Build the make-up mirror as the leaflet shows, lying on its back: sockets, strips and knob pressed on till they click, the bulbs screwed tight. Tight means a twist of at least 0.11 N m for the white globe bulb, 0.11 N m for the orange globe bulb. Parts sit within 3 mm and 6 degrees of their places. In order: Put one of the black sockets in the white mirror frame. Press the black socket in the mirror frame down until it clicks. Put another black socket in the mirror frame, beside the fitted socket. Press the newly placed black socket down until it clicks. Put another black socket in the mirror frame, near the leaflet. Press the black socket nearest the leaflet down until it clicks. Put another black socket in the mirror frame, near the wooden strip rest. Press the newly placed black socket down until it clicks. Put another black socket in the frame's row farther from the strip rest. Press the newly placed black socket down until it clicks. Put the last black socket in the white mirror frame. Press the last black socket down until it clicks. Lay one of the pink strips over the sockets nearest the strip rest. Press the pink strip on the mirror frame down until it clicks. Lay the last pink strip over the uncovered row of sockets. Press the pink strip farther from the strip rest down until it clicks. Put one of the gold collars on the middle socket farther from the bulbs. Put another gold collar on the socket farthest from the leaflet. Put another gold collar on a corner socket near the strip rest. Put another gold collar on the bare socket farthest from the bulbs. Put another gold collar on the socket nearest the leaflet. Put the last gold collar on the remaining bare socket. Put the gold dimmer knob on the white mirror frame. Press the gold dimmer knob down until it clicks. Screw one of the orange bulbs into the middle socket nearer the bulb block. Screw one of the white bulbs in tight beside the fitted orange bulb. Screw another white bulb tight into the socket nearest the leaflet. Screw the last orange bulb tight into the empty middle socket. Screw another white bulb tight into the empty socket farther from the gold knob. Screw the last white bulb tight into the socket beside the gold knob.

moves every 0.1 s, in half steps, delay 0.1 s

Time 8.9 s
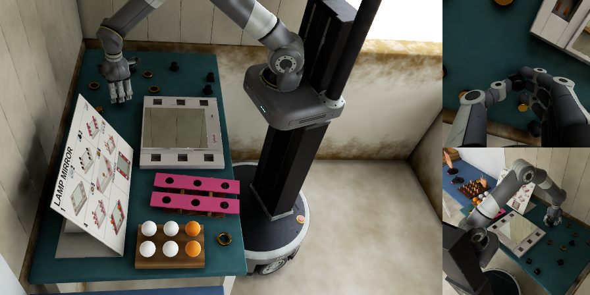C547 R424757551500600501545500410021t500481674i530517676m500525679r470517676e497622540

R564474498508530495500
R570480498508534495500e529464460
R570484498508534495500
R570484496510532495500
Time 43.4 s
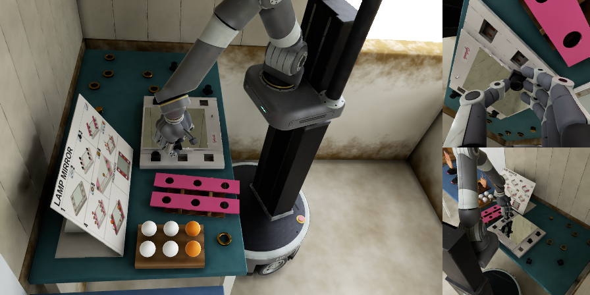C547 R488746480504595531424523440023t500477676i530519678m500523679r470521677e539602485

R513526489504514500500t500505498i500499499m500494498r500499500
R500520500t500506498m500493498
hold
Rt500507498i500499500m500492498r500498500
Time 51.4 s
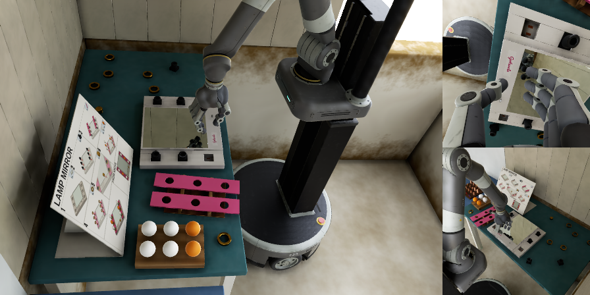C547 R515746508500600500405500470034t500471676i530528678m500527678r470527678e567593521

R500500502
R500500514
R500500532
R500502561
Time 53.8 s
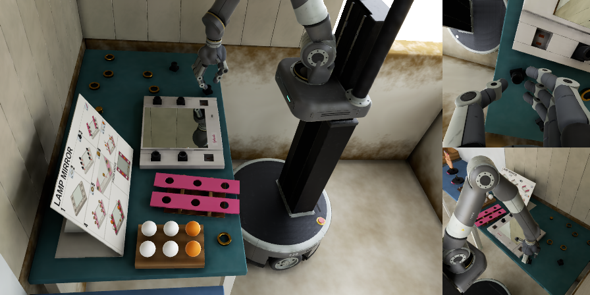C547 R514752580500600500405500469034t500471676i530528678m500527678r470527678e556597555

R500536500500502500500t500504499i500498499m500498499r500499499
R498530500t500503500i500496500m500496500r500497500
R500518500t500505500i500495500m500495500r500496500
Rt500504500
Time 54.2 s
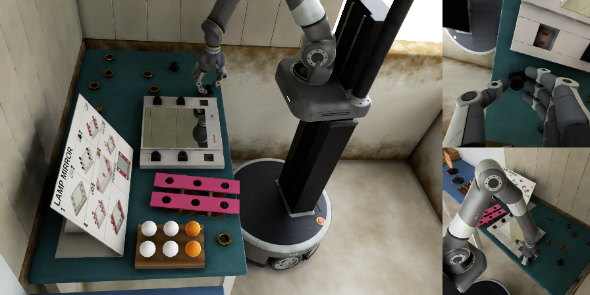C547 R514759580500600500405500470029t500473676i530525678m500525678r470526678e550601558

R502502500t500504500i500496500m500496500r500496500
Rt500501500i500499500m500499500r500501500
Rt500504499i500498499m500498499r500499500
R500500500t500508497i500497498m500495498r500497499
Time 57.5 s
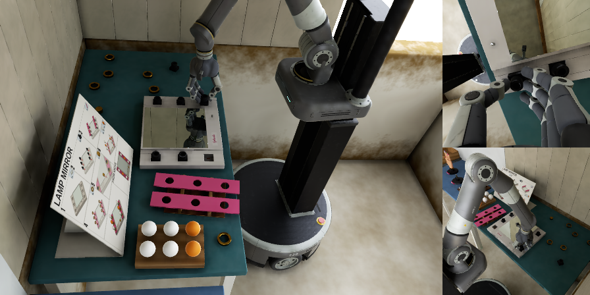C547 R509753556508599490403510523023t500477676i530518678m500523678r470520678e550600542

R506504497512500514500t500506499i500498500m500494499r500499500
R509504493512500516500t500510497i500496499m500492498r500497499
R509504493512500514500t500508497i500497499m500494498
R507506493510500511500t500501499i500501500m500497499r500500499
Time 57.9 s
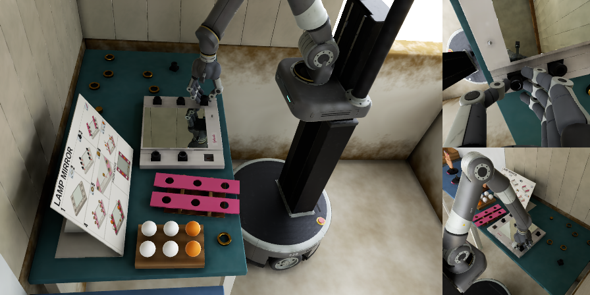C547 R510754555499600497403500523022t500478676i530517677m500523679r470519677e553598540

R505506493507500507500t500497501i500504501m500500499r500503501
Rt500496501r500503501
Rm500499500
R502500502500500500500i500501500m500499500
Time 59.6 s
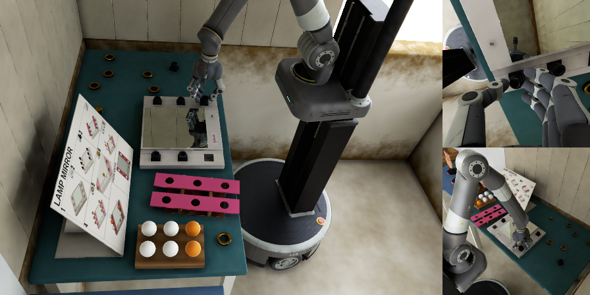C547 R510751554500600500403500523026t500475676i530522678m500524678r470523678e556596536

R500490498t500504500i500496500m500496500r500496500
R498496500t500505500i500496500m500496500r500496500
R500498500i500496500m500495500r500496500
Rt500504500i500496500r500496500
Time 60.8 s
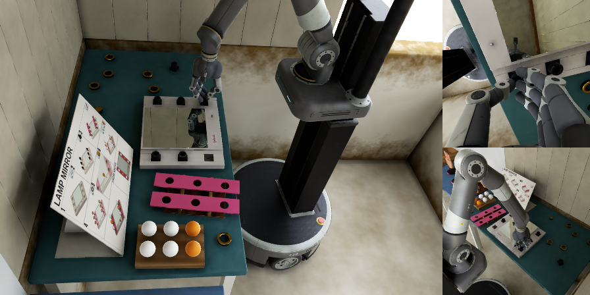C547 R510751554499600500403499523000t500487676i530507678m500508677r470509678e556596536

R500526502t500507498i500497499m500498500r500498499
R498534502t500510496i500494498m500495499r500496498
R498536502t500511495
R498532500m500496499
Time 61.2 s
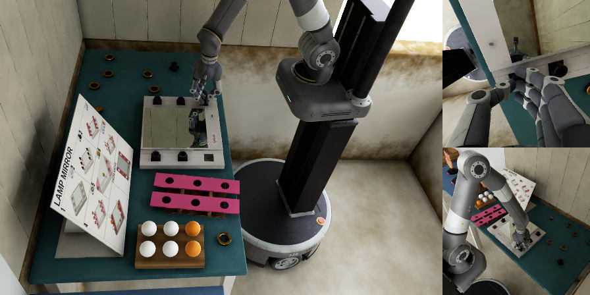C547 R510753554500600500403500523000t500489675i530505677m500507676r470506677e554597536

hold
hold
hold
R494500503t500507498i500502500m500498501r500502500
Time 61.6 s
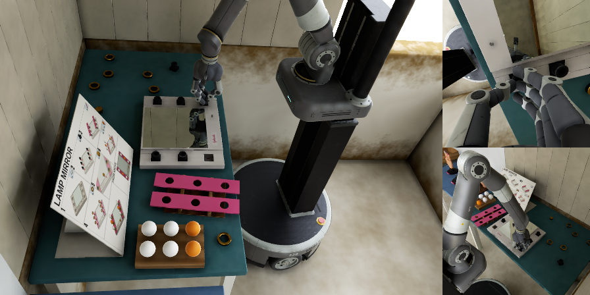C547 R511754554499600500403500524000t500489674i530501676m500507676r470504676e554598537

R491474509t500497500i500512501m500507502r500510501
R477466537500498500500t500485501i500522502m500516501r500520502
R463472568t500481501i500524502m500518501r500521502
R449488588
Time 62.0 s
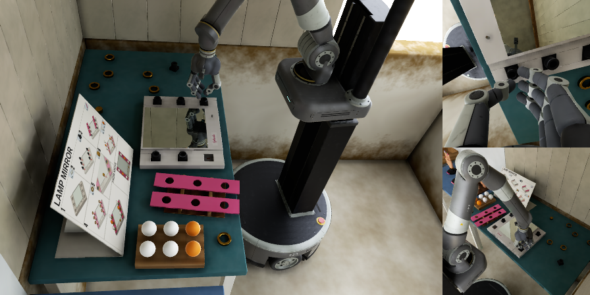C547 R507748560500600500403500522011t500483675i530515677m500517677r470516677e556596538

R446496592500498500500
R448498592r500503500
R446498594500498500500
R445500596
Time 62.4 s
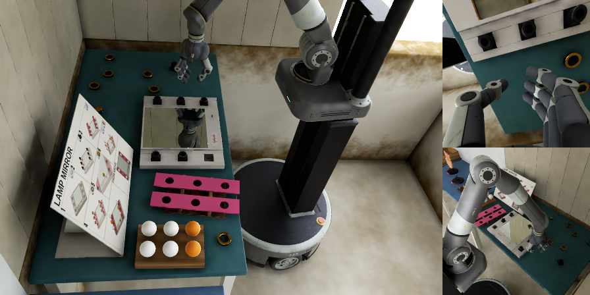C547 R495747581500600500402500521033t500471676i530527678m500527678r470527678e549601546

R446500594
R448500594502498502500e461538538
R448500592
R448504590
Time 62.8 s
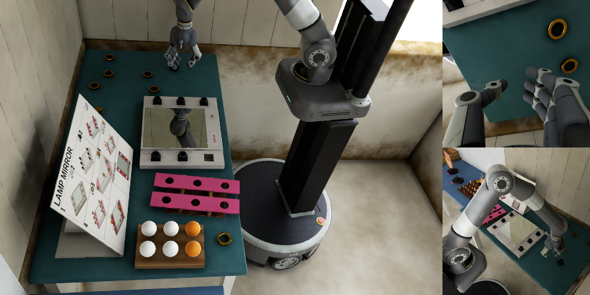C547 R483747602501600500402501520034t500471676i530528678m500527678r470527678e540609556

R455510581500498502500
R473520550
R490526517
R498518500
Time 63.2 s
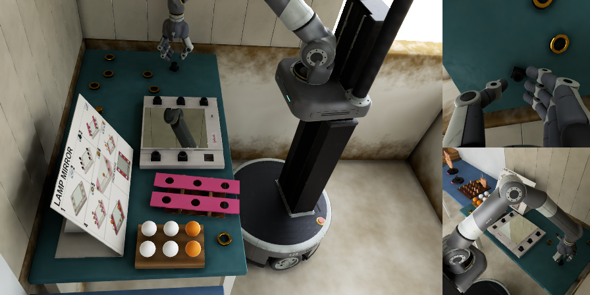C547 R475750616500600499402501519034t500471676i530528678m500527678r470527678e533618565

R500506498
hold
hold
hold
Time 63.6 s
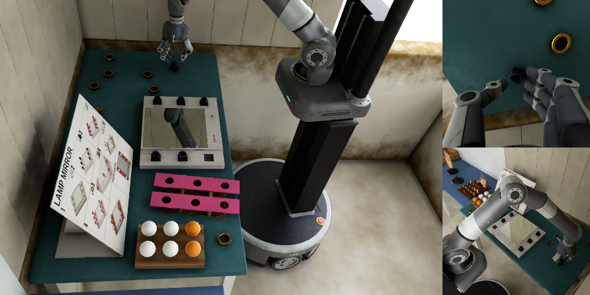C547 R475752616500600500402500519034t500471676i530528678m500527678r470527678e532619566

hold
R500516498
R498532498m500499500
R498536498t500503499i500498499m500497499r500498499
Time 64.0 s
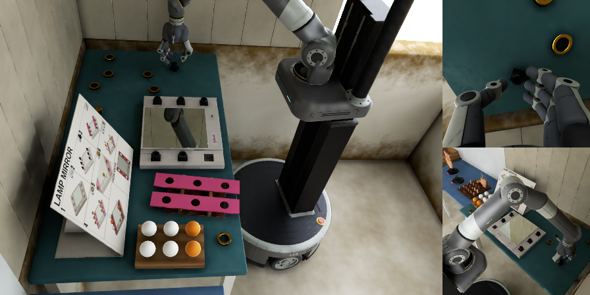C547 R475754616500600500402500519034t500471676i530528678m500527678r470527678e531620566

R498530500t500503500i500496500m500496500r500497500
R500518500t500504500i500495500m500495500r500496500
R500506500m500495500r500496500
Rt500504500i500495500r500496500
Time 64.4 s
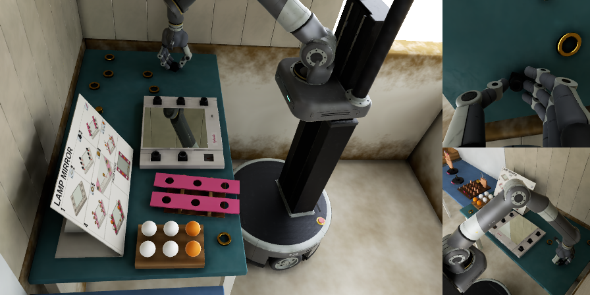C547 R475760616500600500402500519027t500474675i530524678m500523678r470524678e529624567

Rt500499500i500499500m500499500r500501500
Rt500504499i500499499m500498499r500499500
Rt500508497i500497498m500495498r500497499
R500498498t500511497i500496499m500494498r500495499
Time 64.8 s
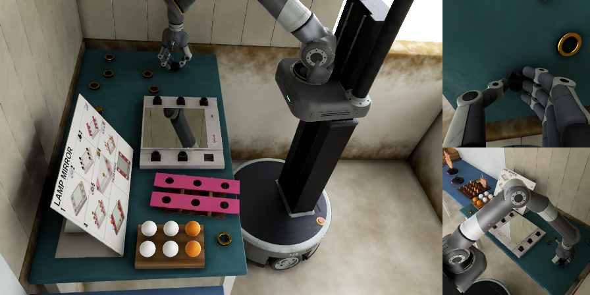C547 R475760616500600500402500519024t500475675i530521678m500522678r470523678e529624567

R500486498t500509497
R503472492500498498500i500497500m500491498r500497499
R513466460502494498500t500507498i500497499m500489497r500497499
R522470426504492497500
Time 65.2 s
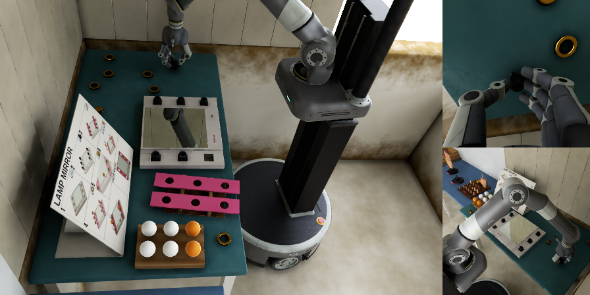C547 R475756614500600500402500518022t500479674i530517677m500524679r470518677e530622566

R527476405504490497500
R531480399503490495500i500499500m500488497
R531484399501490496500
R530484397501488496500t500507498
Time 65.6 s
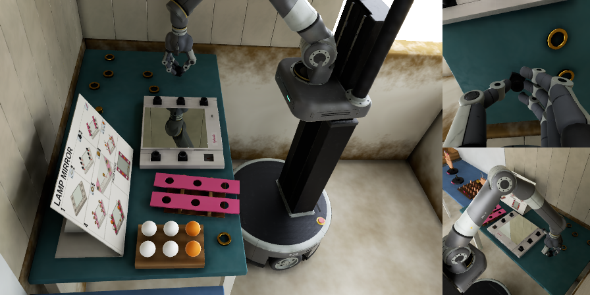C547 R481751593502600503401502510021t500479675i530515676m500523679r470516676e536612554

R532484397503488495500
R530484397503488495500
R530484397501488496500e532476439
R530486397501490496500e532480441
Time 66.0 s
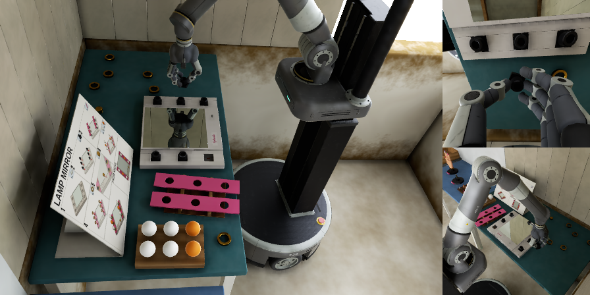C547 R488747570504600506400504501021t500479675i530515676m500523679r470516676e544604541

R530490395501490494500
R530494397503488494500t500506498m500488496
R530496397503488495500
R532500397501488496500
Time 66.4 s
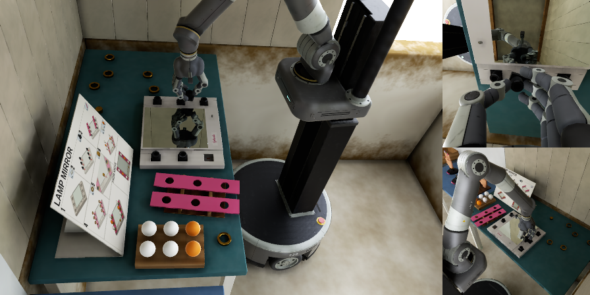C547 R495745547506599508401507492021t500479675i530515676m500523679r470516676e551600528

R532500397501488496500
R530500397501488496500
R530502395501490496500
R530502397501490494500
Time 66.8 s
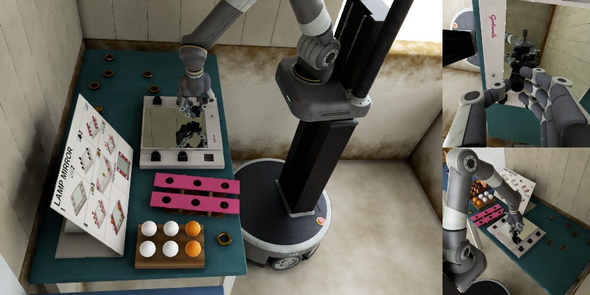C547 R503745523508599511402510483021t500479675i530515676m500523679r470516676e557599519

R530502397501488494500
R530502395501488496500
R532500397501488496500
R530500397501488496500
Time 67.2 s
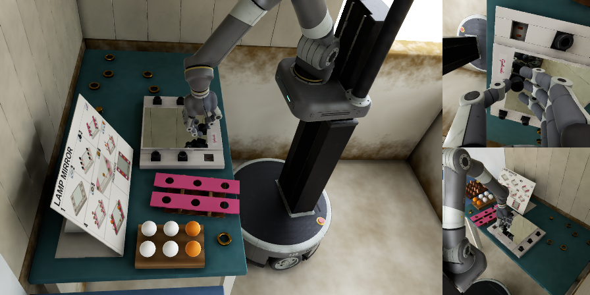C547 R509746500511598514404514475021t500479675i530515676m500523679r470516676e561600509

R529506403501490496500
R527512414499492496500
R515522447499494496500
R505526481e493518477
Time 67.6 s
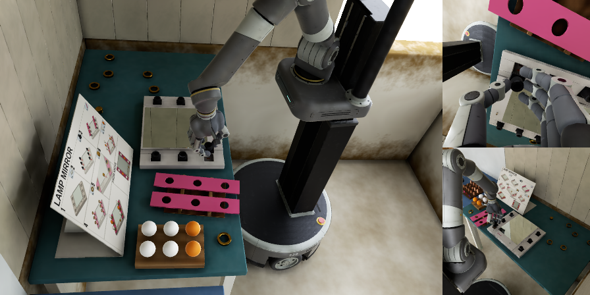C547 R516747480513598516407517468021t500479675i530515676m500523679r470516676e564604500

R500518498
R500506500
hold
hold
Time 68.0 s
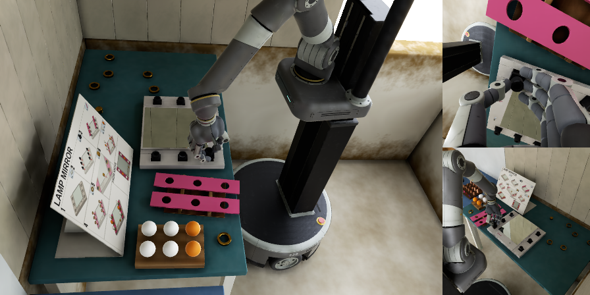C547 R516751479513598516407518468021t500479675i530515676m500523679r470516676e562607496

hold
Rt500505499m500487496
hold
hold
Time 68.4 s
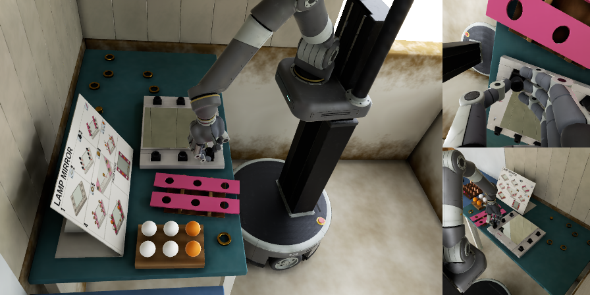C547 R516751479513598515407518468021t500478675i530515676m500523679r470516676e562606496

R503506504501496506500m500488496r500500501
R506512503501490510500t500505499m500490497
R506512501i500501501m500491497r500501501
R500508500t500504499
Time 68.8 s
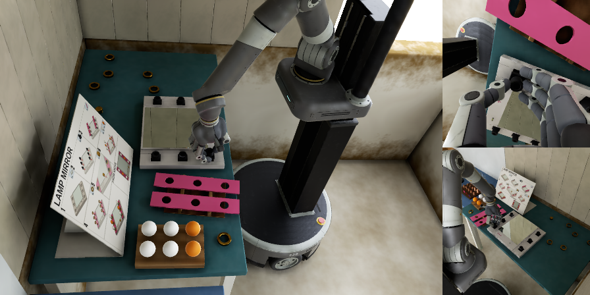C547 R517752479509598516408514464022t500477676i530515676m500522679r470517677e564606496

R496506499t500503499i500502501m500493497r500502500
R495502495496500503500t500502500m500494498
R499502496491500507500i500502500
R503504504487500512500i500502501r500501501
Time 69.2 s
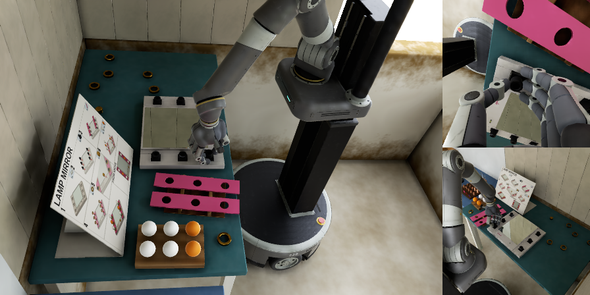C547 R516754478507599515408512463022t500476676i530517677m500522679r470518677e564607495

R505504509484500514500t500502499m500495499r500501501
R507504509484500512500t500502499m500497499
R507504509489500510500t500501500i500499500m500499500r500500499
R505504507493500505500t500499500i500500499m500501500r500500499
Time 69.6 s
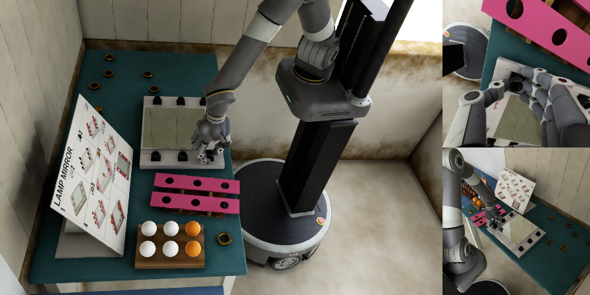C547 R517755480497600504407499463023t500476676i530519678m500522679r470519678e566602501

R505504503496500503500t500498500i500501499m500501500
Rr500501500
hold
hold
hold
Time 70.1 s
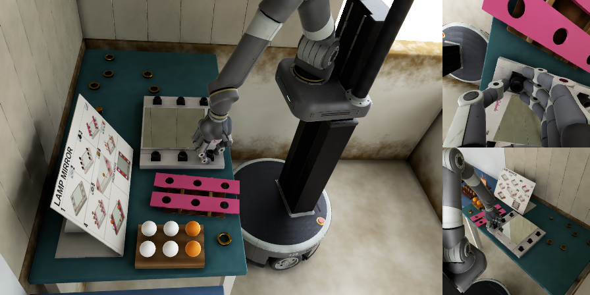C547 R518755480495600501407496463027t500474676i530519677m500524679r470520677e566601502

Rt500496500i500506500m500504499r500505500
R500496500i500506501r500506501
R498488500499500496500t500497500i500506501
R496478499497500490500t500506500i500497501m500495500r500497501
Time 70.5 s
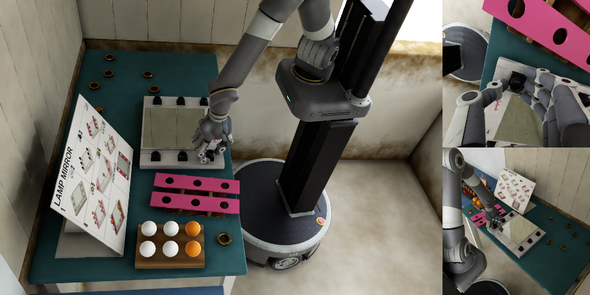C547 R518754480496600501407497463032t500471676i530524677m500527678r470524678e566601503

R496476499m500495500
R498478500m500495500r500495500
R502484500t500506500i500495500m500495500r500495500
R502490500t500506500i500495500m500495500r500495500
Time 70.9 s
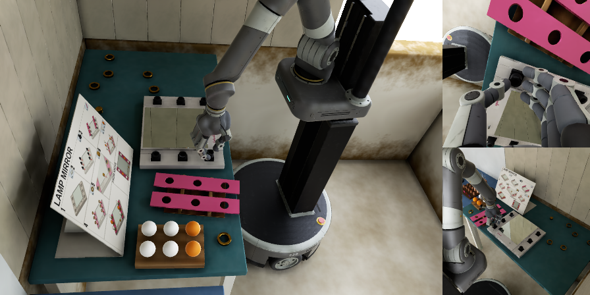C547 R517749480500600500407500463022t500477676i530521678m500522678r470520678e566599506

R500494500t500506500i500495500m500495500r500495500
Rt500506500i500495500m500495500r500495500
Rt500506500i500495500m500495500r500495500
R500502500t500506500i500495500m500495500r500495500
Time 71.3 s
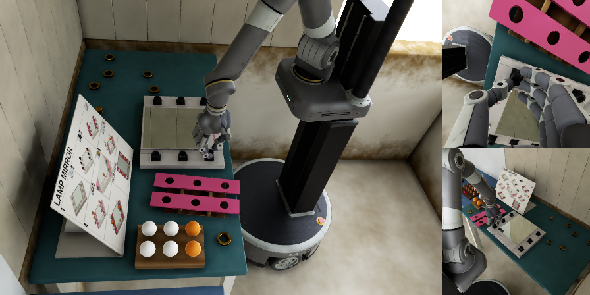C547 R517748480500600500407500463010t500484676i530515678m500517678r470514678e567598507

R500504500t500506500i500494500m500495500r500494500
R500506500t500505500i500494500m500495500r500494500
R500510500m500495500
R500514502t500502499i500499500m500499500r500499500
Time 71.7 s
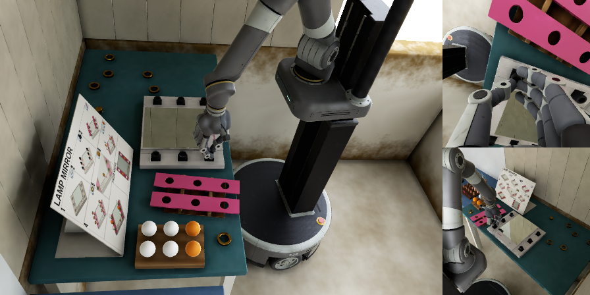C547 R517750480500600500407500463000t500490677i530508678m500511678r470508678e567599507

R500518502t500504498i500498499m500498499r500498499
R500522500t500507497i500497499m500497499r500497499
R498524500t500513494i500494497m500493498r500494497
R498530502
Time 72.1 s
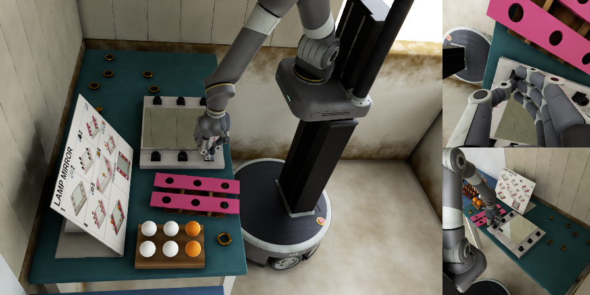C547 R517752480500600500407500463000t500491676i530506678m500511678r470505678e565600506

R498530502
R498538502
hold
R496538501
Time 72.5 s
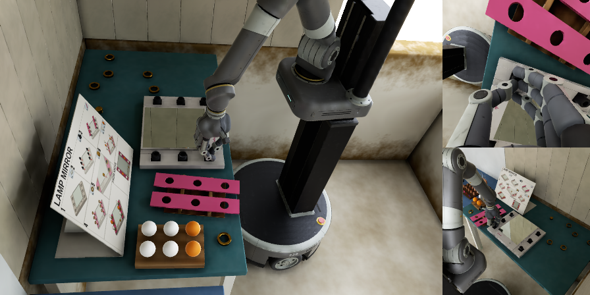C547 R517753480500600499407499463000t500493674i530502675m500512677r470501675e564601505

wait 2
R496508501t500506498i500503501m500495499r500503501
R496480499502496500500t500489501i500517503m500509501r500518503
R492466483500478500500t500471502i500530503m500519501r500525503
R489468465498458500500t500465501i500534501m500526500r500530501
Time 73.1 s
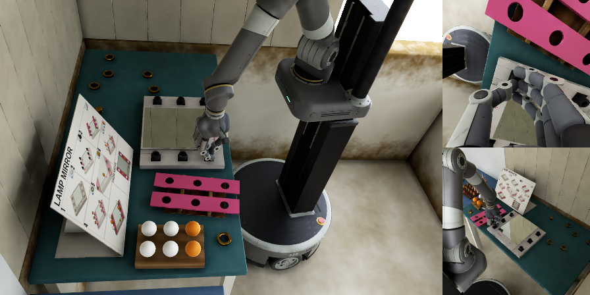C547 R517751480500600500408500462000t500492675i530506676m500513678r470506677e566600506

R485486452500446500500i500525500m500522500r500526500
R482498444502438500500
R482502444500436500500
R482502446498438500500
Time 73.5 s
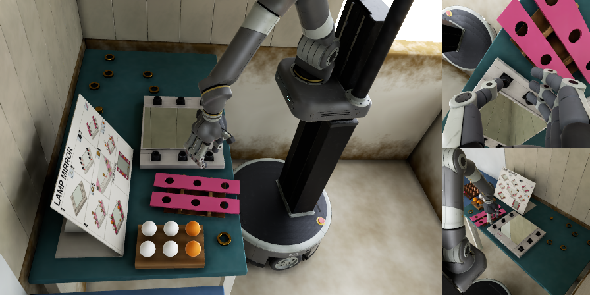C547 R514747470500600501430500429056t500460676i530539678m500538678r470537678e564601506

R483502448500440500500
R483502446500438500500
R483508448498442500500
R486516456498450500500
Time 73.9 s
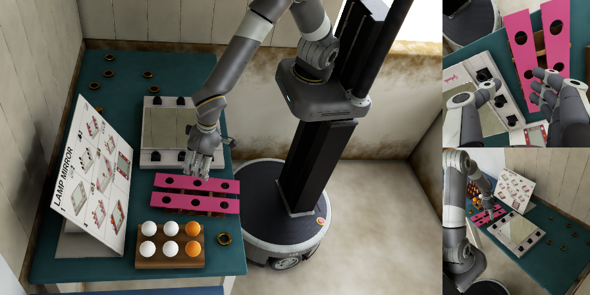C547 R510747457500600501471501404060t500457676i530540678m500540678r470541678e558605503

R492524473500468500500
R497524490
R500516500
hold
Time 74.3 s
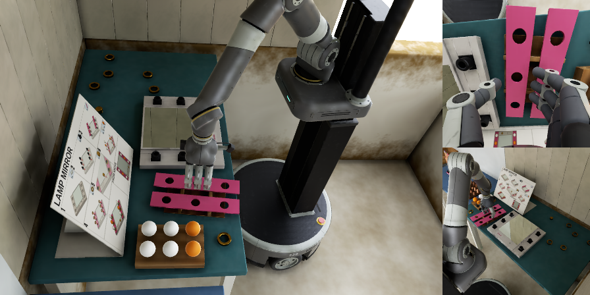C547 R508752451500600501497501400060t500457676i530540678m500540678r470541678e553610500

R500500502498500500500
hold
hold
hold
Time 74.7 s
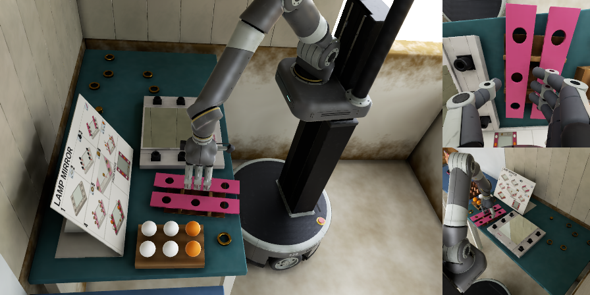C547 R508753451500600500496500400060t500457676i530540678m500540678r470541678e553610500

R502508500
R502516500
R500528500
R500534500
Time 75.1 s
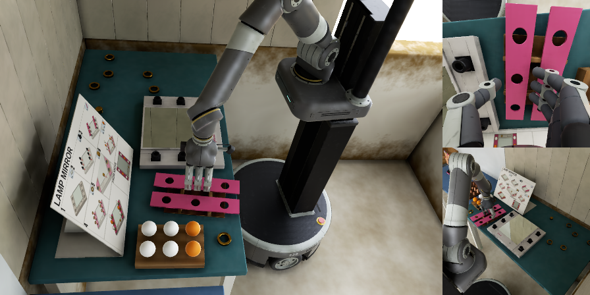C547 R508754451500600500496500400060t500457676i530540678m500540678r470541678e552611500

R500528500t500504500i500498500m500498500r500498500
R500516500t500503500i500497500m500497500r500497500
R500508500t500505500i500495500m500495500r500495500
Rt500505500i500495500m500495500r500495500
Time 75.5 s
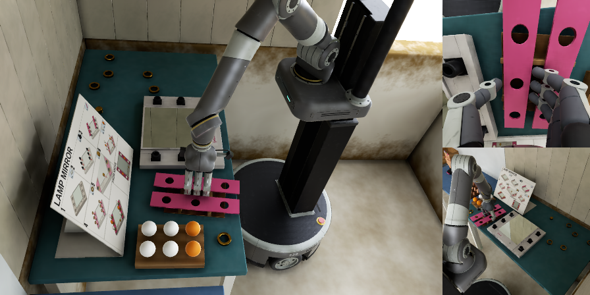C547 R508760451500600500496500400057t500459676i530539678m500539678r470540678e550615497

Rt500505500i500495500m500495500r500495500
Rt500502500i500499500m500499500r500499500
R500502502t500507498i500498499m500497499r500498499
Rt500511497i500496499m500495499r500496499
R500500500t500512497i500495499r500495499
R500488500t500512498i500494499m500493499r500494499
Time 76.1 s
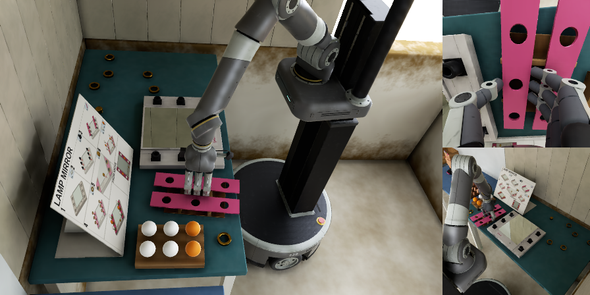C547 R508761451500600500496500400052t500461676i530536678m500536678r470537678e550615497

R497474506502500502500i500493499r500493499
R484464530508496501500
R469460555512492500500e512482514
R457464572516490500500
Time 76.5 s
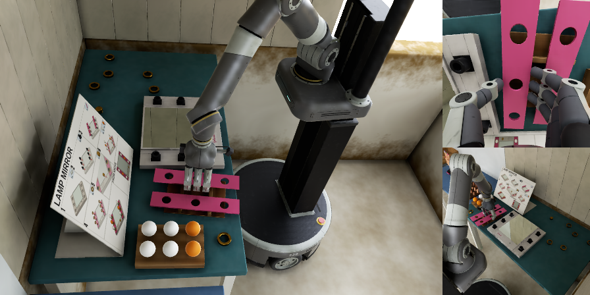C547 R506756454500600503498503400051t500462676i530536678m500536678r470536678e552612499

R454470579518488500500
R454480579518490502500
R461490570516492500500
R475506542512494500500
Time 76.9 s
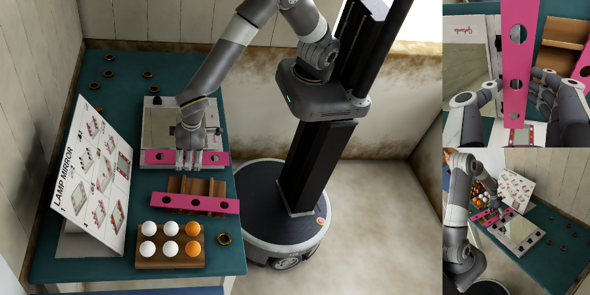C547 R497749471499599515506515401051t500462676i530536678m500536678r470536678e552610503

R490520514
R500518500
hold
hold
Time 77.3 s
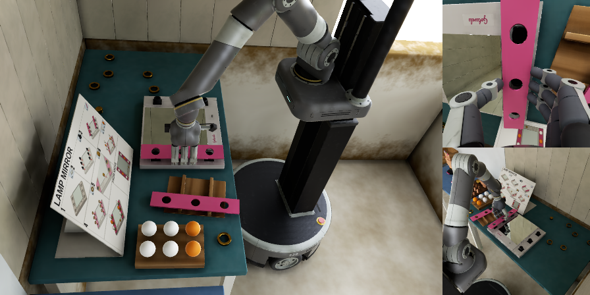C547 R493752477498598520508520402051t500462676i530536678m500536678r470536678e550612502

hold
hold
R500506498502500500500
R499510496
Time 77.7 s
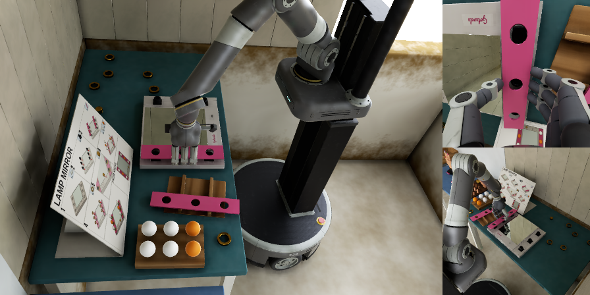C547 R493752477498598520508520402051t500462676i530536678m500536678r470536678e550612502

R500510498
R500508500
R501506506
R499502508498500500500
